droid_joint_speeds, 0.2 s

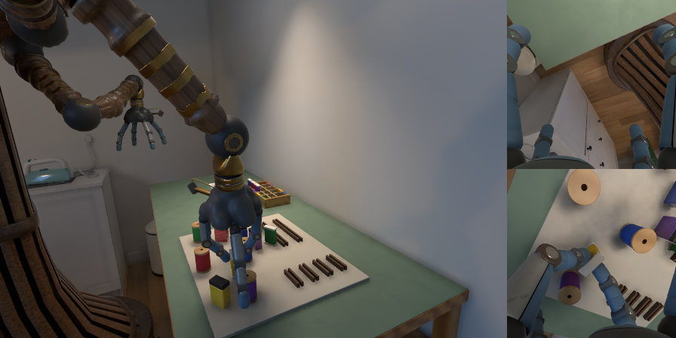R joints 105 96 -139 99 106 -38 11, 282 -723 77, 10 16 -98, 84 -54 0, 10, tips 0 -16 178, 138 0 163, 0 14 178, -138 0 164. L joints -84 58 94 137 -64 -110 41, 447 139 252, 0 0 -100, 0 -100 0, 195, tips 0 110 179, 110 0 179, 0 -110 179, -110 0 179. Torso joints 454. Base. Camera -55 -1157 409, 67 70 -24, 71 -70 -5

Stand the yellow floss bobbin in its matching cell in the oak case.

[0.05, 0.17, 0.08, 0.14, 0.09, -0.06, 0.00, 1.00, 0.000, 0.000, 0.000, -0.021, 0.000, 0.014, 0.000, -0.005, 0.002, 0.024, 0.000, 0.016, -0.02, -0.01, 0.05, -0.02, 0.05, 0.03, 0.02, 0.00, 0.000, 0.000, 0.000, 0.000, 0.000, 0.000, 0.000, 0.000, 0.000, 0.000, 0.000, 0.000, 0.020, 0.000, 0.000, 0.00]
